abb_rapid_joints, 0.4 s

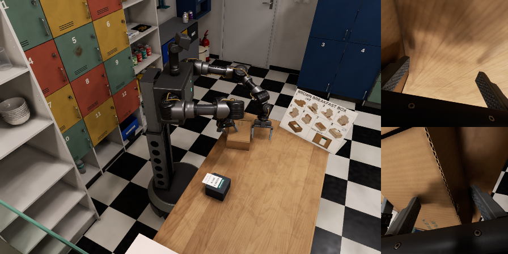R joints 94 -1 -114 125 -70 -39 126, 424 2 69, 42 23 -88, -91 9 -41, 84. L joints 87 7 -113 59 -41 25 64, 637 0 40, 0 -50 -87, 100 1 0, 110. Torso joints 760. Base. Camera 474 -1444 1305, -18 75 -64, 98 20 -3
T_ROB_R: MoveAbsJ [94.3,-1.1,-114.2,124.5,-69.8,-38.6,126.0], vmax, fine, tool0;
T_ROB_R: g_MoveTo 83.8;
T_ROB_L: MoveAbsJ [86.7,6.8,-113.3,59.3,-40.9,24.5,63.5], vmax, fine, tool0;
T_ROB_L: g_MoveTo 110.0;
Set_torso [760.1];
Set_base [0.0,0.0,0.0];

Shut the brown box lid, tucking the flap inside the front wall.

T_ROB_R: MoveAbsJ [101.2,-2.0,-113.9,128.2,-68.5,-33.9,130.3], vmax, fine, tool0;
T_ROB_R: g_MoveTo 83.7;
T_ROB_L: MoveAbsJ [86.9,7.1,-113.1,59.9,-41.0,24.2,63.7], vmax, fine, tool0;
Set_torso [758.0];
